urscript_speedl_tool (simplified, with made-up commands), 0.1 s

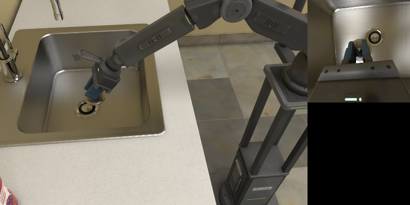R -194 683 666, -61 78 -15, -22 1 97, 19. Camera 1571, 0 74 67, 100 -1 0

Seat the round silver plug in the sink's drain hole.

speedl(in_tool([-0.084, 0.093, 0.147, -0.09, 0.00, 0.05]), a=5)
rq_move(255)
